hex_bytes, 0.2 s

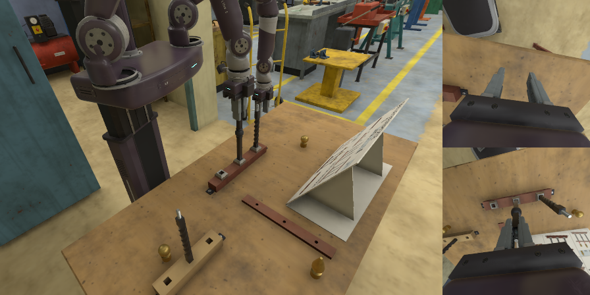R 40 394 702, 1 100 0, 68 0 73, 14. L 164 562 1018, 0 100 -1, 68 1 73, 48. Base. Camera 629, -3 60 80, 100 5 0

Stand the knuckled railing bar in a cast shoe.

8047FF83B800800800FFF8008008008008008007CC800800800
